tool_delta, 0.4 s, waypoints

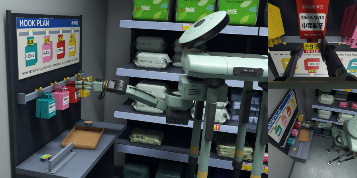R -294 387 1709, -97 2 25, -25 0 -97, 48. Base. Camera 720, 1 23 97, 100 -5 0

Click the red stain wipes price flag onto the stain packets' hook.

R501500500500501499511 B500500500
